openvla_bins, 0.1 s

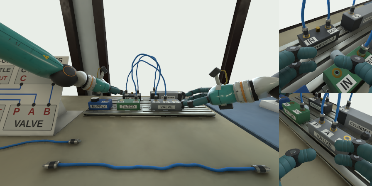R 178 25 377, -61 18 77, 71 -31 64, 25, tips 0 -22 129, 12 20 131, -12 20 131. L -101 -4 486, 58 22 79, 77 18 -61, 24, tips 0 21 130, 12 -20 130, -12 -20 131. Base. Camera 232, 0 -96 -28

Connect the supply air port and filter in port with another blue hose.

132 129 121 121 120 119 51 128 128 128 128 128 128 128 128 128 127 130 120 123 135 135 49 128 128 128 128 128 128 128 128 128 128 128 128
